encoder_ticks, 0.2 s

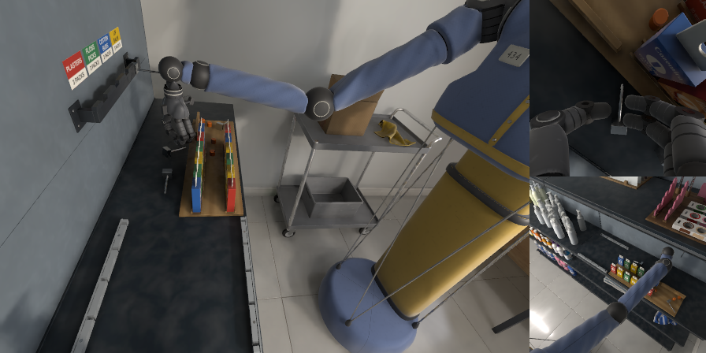R joints 49 8 14 52 -27 -102 -114, 1015 -423 44, 0 0 -100, -58 81 0, 18, tips 0 -21 159, 15 20 160, -15 19 160. Torso joints 939. Base. Camera 974 444 583, -29 -73 -63, -96 25 14
2601,2140,2209,2637,1740,892,745,18,0,-21,159,15,20,160,-15,19,160,939,0,0,2048

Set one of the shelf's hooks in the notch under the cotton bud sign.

2601,2143,2200,2618,1745,911,752,18,0,-21,159,15,20,160,-15,19,160,939,0,0,2048
